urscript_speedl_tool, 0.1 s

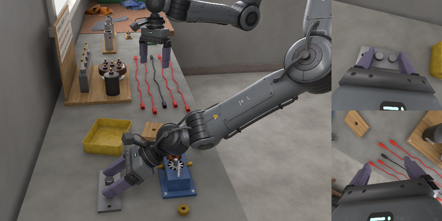R -39 435 1103, -3 99 -15, -78 7 62, 94. L -146 587 637, -80 58 -11, -14 0 99, 67. Base. Camera 1465, 0 50 87, 100 0 0

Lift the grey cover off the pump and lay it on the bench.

speedl(in_tool([0.000, 0.000, 0.000, 0.00, 0.00, 0.00]), a=5) # right
rq_move(0) # right
speedl(in_tool([0.000, 0.000, 0.000, 0.00, 0.00, 0.00]), a=5) # left
rq_move(55) # left
set_base([0.000, 0.000, 0.00])
